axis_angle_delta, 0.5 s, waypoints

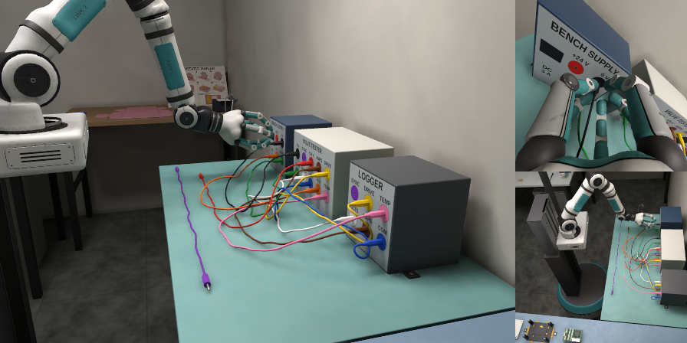R 670 139 134, 95 -9 -30, -18 -94 -28, 26, tips 0 -21 145, 19 -6 145, 12 17 146, -13 18 146, -20 -9 146. Base. Camera 217 -1003 393, 33 90 -29, 94 -35 -1

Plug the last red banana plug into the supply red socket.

position: -8.4 1.4 -1.2; rotation: -0.48 0.62 0.62 34.2; gripper: 3.2; thumb: 0.0 -0.3 0.1; index: 0.4 -0.2 0.1; middle: 0.2 0.3 0.1; ring: -0.2 0.1 0.1; little: -0.3 0.2 0.0
base: 0.0 0.0 0.0
